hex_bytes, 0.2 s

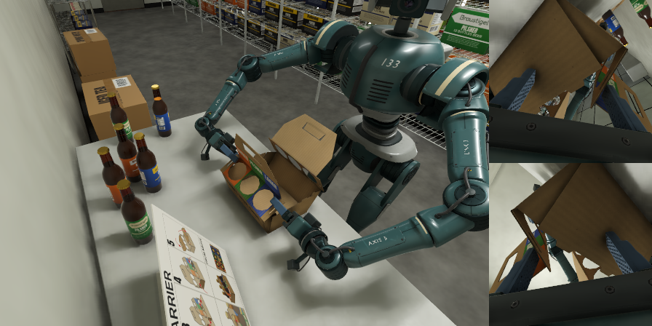R -8 614 718, 65 20 -73, 37 76 54, 93. L 122 616 511, -39 20 90, -63 -77 -10, 93. Base. Camera 1507, 1 65 76, 100 -1 0

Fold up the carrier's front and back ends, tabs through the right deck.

7FA8138057E08067B03667F07F781083B82086B38C800800800
